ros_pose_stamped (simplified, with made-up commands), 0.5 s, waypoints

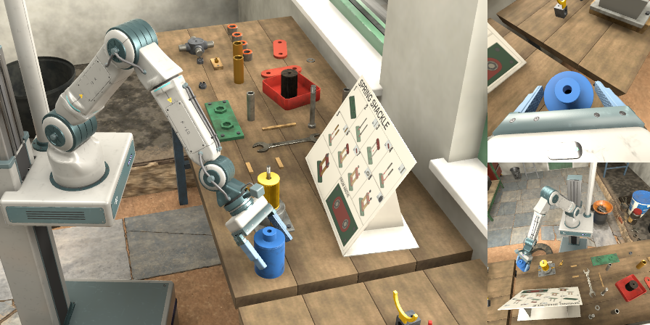R 611 -337 65, 59 -37 -72, -53 -85 0, 102. Base. Camera 625 -1486 1129, -6 81 -58, 100 5 -2
pose: {position: {x: 0.6107, y: -0.3369, z: 0.0649}, orientation: {x: 0.891, y: -0.253, z: 0.362, w: 0.104}}
gripper: {position: 0.1016}
base: {forward: 0.0000, left: 0.0000, turn_left: 0.000}

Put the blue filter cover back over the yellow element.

pose: {position: {x: 0.6107, y: -0.3369, z: 0.0649}, orientation: {x: 0.891, y: -0.253, z: 0.363, w: 0.104}}
gripper: {position: 0.0616}
